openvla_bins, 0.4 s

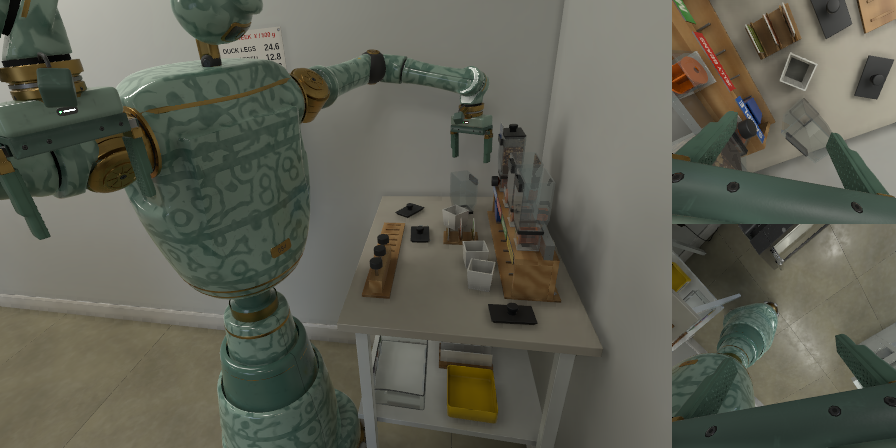R -273 -22 449, 10 89 45, -61 41 -68, 110. L 405 -205 1181, 13 89 43, -60 -27 75, 100. Base. Camera 610, -10 -89 -45

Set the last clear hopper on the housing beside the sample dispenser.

128 128 128 128 128 128 255 135 134 183 139 202 170 231 128 128 128
